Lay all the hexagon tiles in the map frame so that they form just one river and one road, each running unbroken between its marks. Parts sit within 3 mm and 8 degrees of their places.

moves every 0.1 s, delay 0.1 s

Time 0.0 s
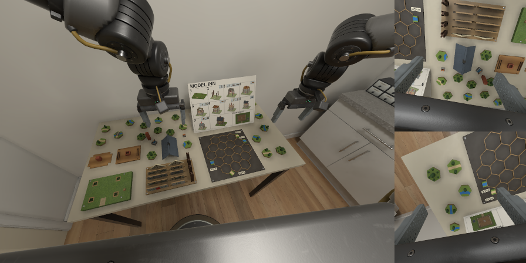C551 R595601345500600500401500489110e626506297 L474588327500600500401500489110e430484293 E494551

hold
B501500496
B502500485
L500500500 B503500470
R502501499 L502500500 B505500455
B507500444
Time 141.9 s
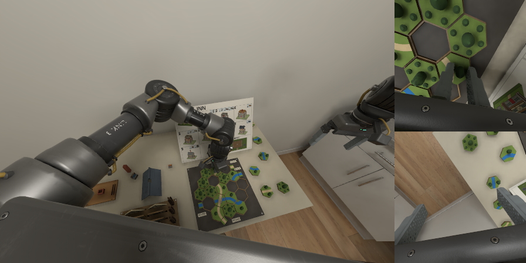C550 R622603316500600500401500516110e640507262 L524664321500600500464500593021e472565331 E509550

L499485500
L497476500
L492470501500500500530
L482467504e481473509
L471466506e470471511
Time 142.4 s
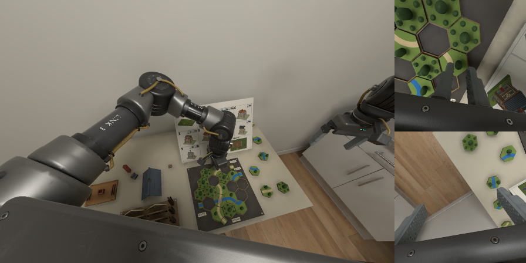C550 R622603316500600500401500516110e640507262 L522655321500600500464500593021e470559333 E509550

L461467508e461470511
L454467509
L450470510
L448473510
L447476511
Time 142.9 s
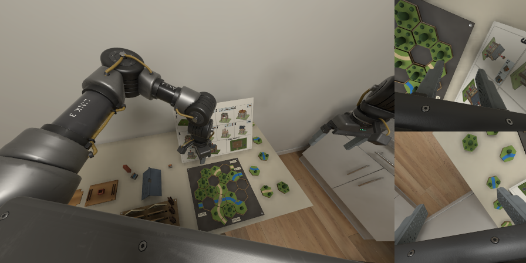C550 R622603316500600500401500516110e640507262 L502639325500600500464500593051e451546338 E509550

L445478511e443479498
L444481511e443480494
L444484511
L445489511500500500500
L447492511
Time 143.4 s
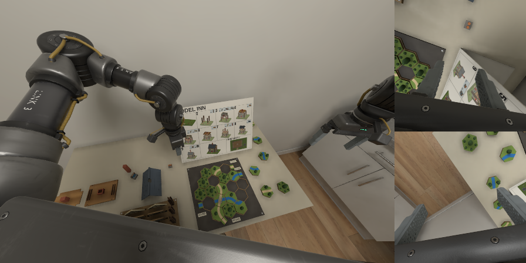C550 R622602316500600500401500516110e640507262 L476629331500600500464500593051e423536336 E509550

L452496510
L458498509
L465499507
L471500506
L478500504
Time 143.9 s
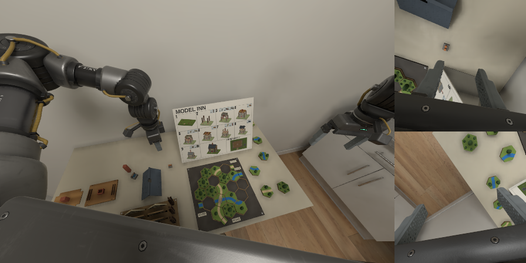C550 R622602316500600500401500516110e640507262 L455628335501600500464500593051e401536329 E509550

L484500503e487496493
Le495497497
L497500501
L500500500
hold
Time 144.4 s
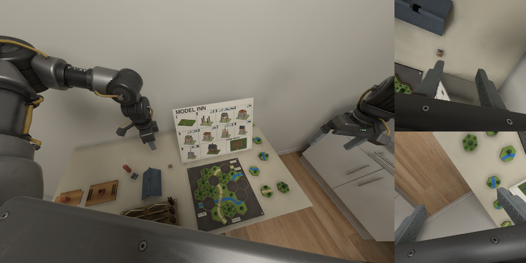C550 R622603316500600500401500516110e640507262 L450628336500600500464500593051e395536327 E509550

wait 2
R502499499
R505498497
R510497495501500499500
R514496492
R518496490501499498500e504496484
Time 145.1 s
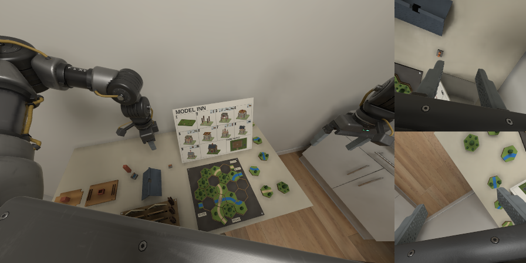C550 R624602315500600500401500516110e641507261 L450628336500600500464500593051e395536327 E509550

R521495487502499498500e505495480
R523495485502499498500e506496477
R525495482502499499500e509498474
R527497479501498499500e510500472
R529497476502498499500e510501469
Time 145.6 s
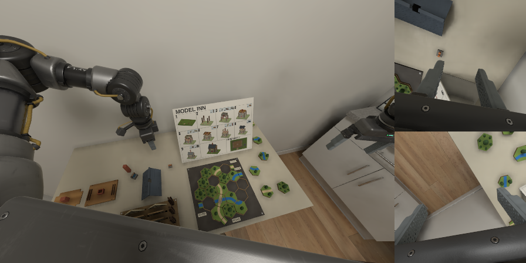C550 R634600309503600503401502514110e644505251 L450628336500600500464500593051e395536327 E509550

R528500474502497499500e511504466
R526502472502497500500e511507464
R524506470502496500500e511511464
R521509469502495501500e511514463
R516513469501494502500e512518464
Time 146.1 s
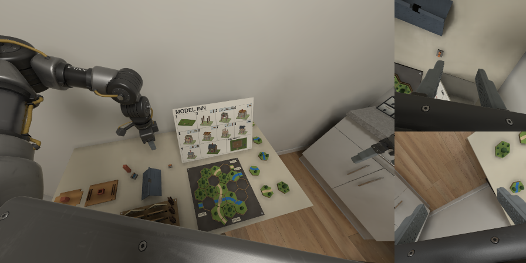C550 R647600296502600507400502509110e649508234 L450628336500600500464500593051e395536327 E509550

R511518470501492503500e512522465
R506522472502491504500e511526467
R501526474502489505500e511531469
R494529478502487506500e510533474
R488532483503485506500e510538478
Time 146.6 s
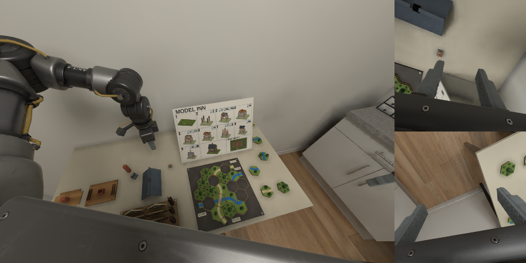C550 R652609283495599510400496496110e655519217 L450628336500600500464500593051e394536327 E509550

R481533489503483507500e509538485
R475534494504481507500e508541491
R470533498504479507500e507543498
R465531503505477506500e507542501
R462529507506475506500e505540509
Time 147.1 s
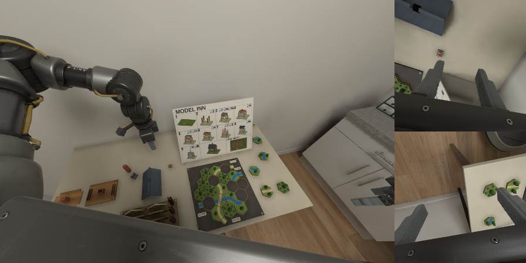C550 R642625277481597513407486466110e659538210 L450628336500600500464500593051e394536327 E509550

R459526511506473505500e504538517
R458523514507471504500e503535522
R458519516507470503500e502530526 Le501499500
R458515516508469502500e501526531
R459510517508468501500e499521535
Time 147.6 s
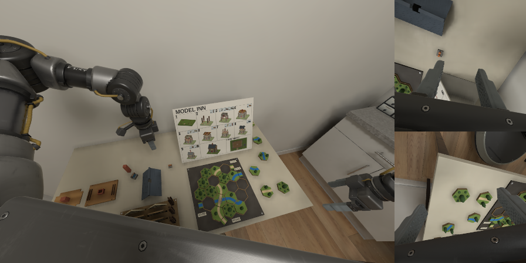C550 R623638282467594511433485427110e661556218 L450628336500600500464500593051e395536327 E509550

R461508516508467499500e498516538
R466505516508468498500e497508539
R471502515508469497500e496502539
R475500513507469496500e495497538
R480498512507470494500e494493537
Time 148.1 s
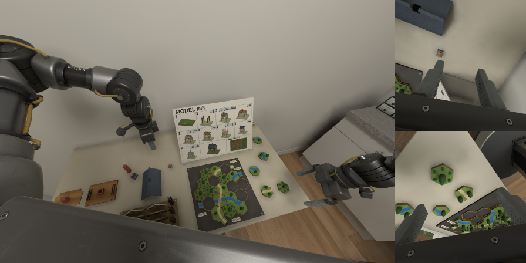C550 R606641290465593505480497402110e660562236 L450628336500600500464500593051e395535327 E509550

R485497511507470493500e493490536
R489495510506472493500e492486535
R493494509505473492500e492481531
R497493508505475492500e492479528
R501493507504477491500e491478526
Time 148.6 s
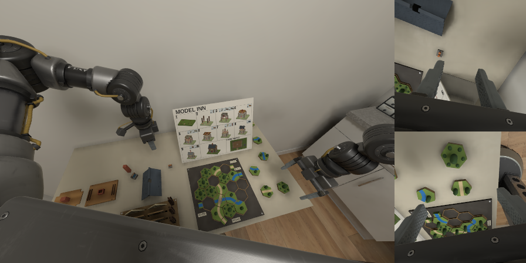C550 R599639296474597500528507404110e656557253 L450628336500600500464500593051e395536327 E509550

R503492507504479491500e490479523
R505492506503481491500e492479520
R507492506502483492500e493479516
R508491505502486493500e493481512
R508492504502488493500e494483510
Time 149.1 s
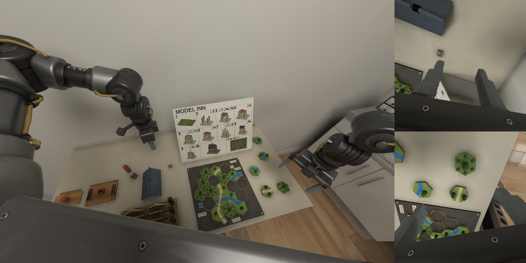C550 R601636299489599499560506420110e652547263 L450628336500600500464500593051e395535327 E509550

R507493503501489494500e494485509
R506494503501491495500e494487508
R506495502500493496500e495490506
R504496502500496497500e497492504
R503498501500498498500
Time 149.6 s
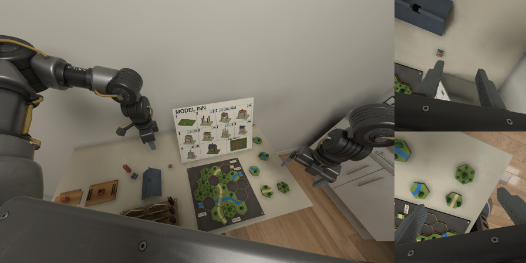C550 R604632301498600500573501432110e650540267 L450628336500600500464500593051e395535327 E509550

R501499500
hold
hold
hold
R500506500500500500460
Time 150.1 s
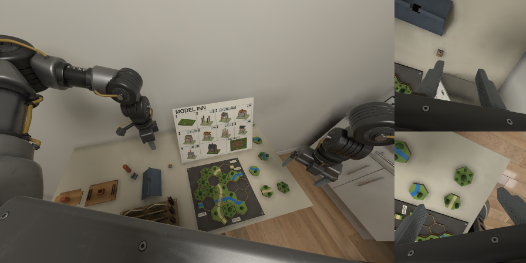C550 R605632301500600500575500433110e649539267 L450628336500600500464500593051e395535327 E509550

R500514500500499500460
R500522500500499500460
R500527500500500500460
R500531500500500500460
R500532500501500500460
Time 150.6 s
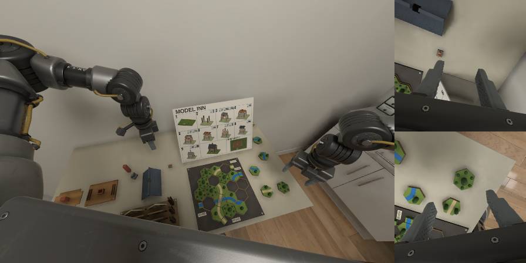C550 R605642301500600499575500434064e649545270 L450628336500600500464500593051e395535327 E509550

R500530500501500500466
R500525500
R500519500e497510506
R500513500e498505504
R500507500
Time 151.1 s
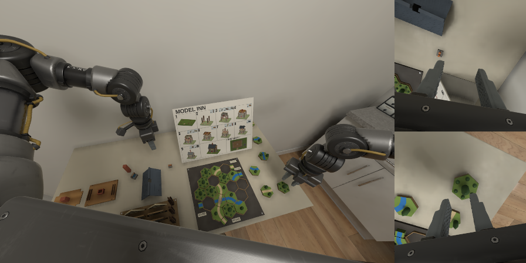C550 R605653301500600500575500434030e648552272 L450628336500600500464500593051e394535327 E509550

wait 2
R500500499
hold
R501502498
R503504495
R504509493
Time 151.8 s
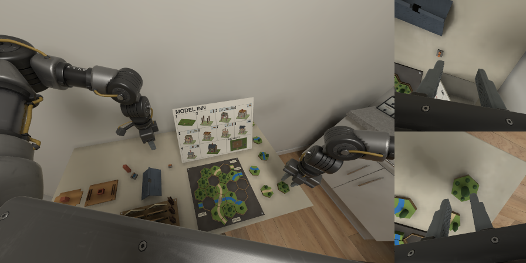C550 R605654301500600500575500434030e648552272 L450628336500600500464500593051e395535327 E509550

R503516495
R502520498
R501521500
R500516500500500500470
R500510500
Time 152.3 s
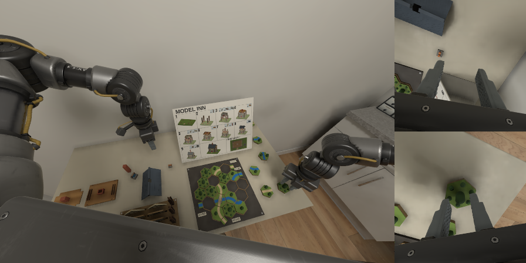C550 R606661299500600500575500434030e648557271 L450628336500600500464500593051e394535327 E509550

hold
hold
hold
hold
hold
R500493499
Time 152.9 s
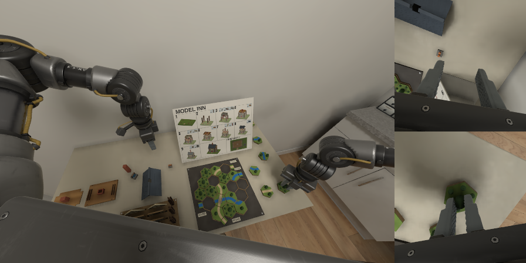C550 R606664299500600500575500434015e648558272 L450628336500600500464500593051e395535327 E509550

R499485499500499500500
R497476500500497500500
R493471501500494499500
R482469502500492500500e492479513
R469472503500491500500e484482524
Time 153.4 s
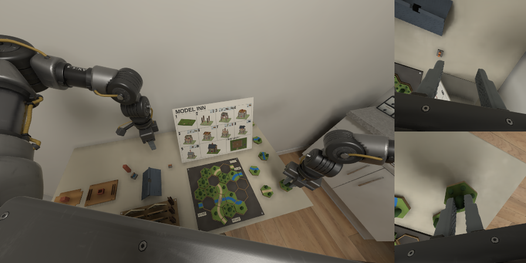C550 R604655299500600500578500438015e648554271 L450628336500600500464500593051e394535327 E509550

R456481504499491500500e476487536
R447490504499492500500e466495545
R442496505500492500500e459499549
R442500504500492500500e452503549
R443500505500491500500e450503545
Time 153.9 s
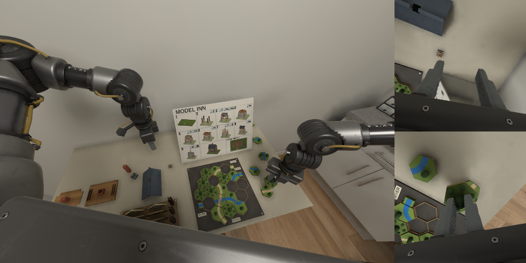C550 R582648301500600500586500449015e636549288 L450628336500600500464500593051e395536327 E509550

R446502504500491500500e449504540
R453506504500491501500e456508531
R461509503500492501500
R474515502500494501500
R486521500500496500500
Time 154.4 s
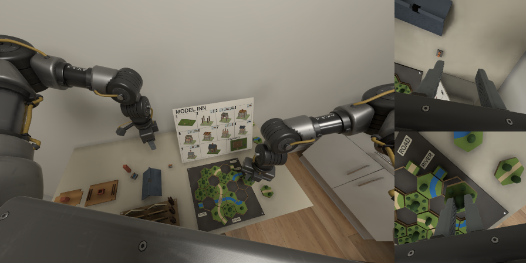C550 R559651303500600500593500462015e614552306 L450628336500600500464500593051e395535327 E509550

R496519500
R500515500
R501508500
hold
hold
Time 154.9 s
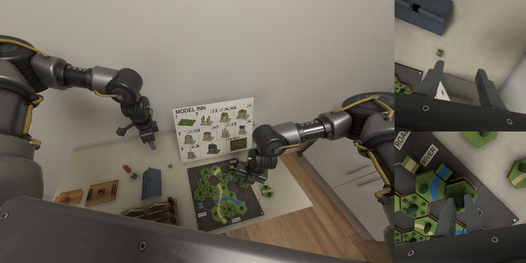C550 R557658303500600500593500464015e609559308 L450628336500600500464500593051e395535327 E509550

hold
R500503500
R499507500
R499510499
R500509500
R500508500
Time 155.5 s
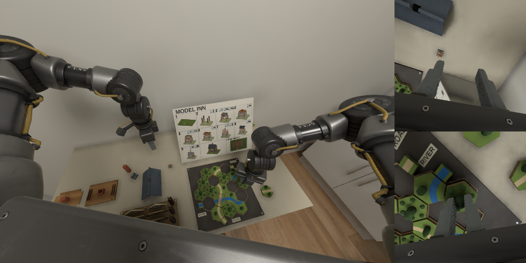C550 R557660303500600500593500464015e609561308 L450628336500600500464500593051e395535327 E509550

R500507500
hold
hold
hold
R500501500500500500510
R500501500500500500509
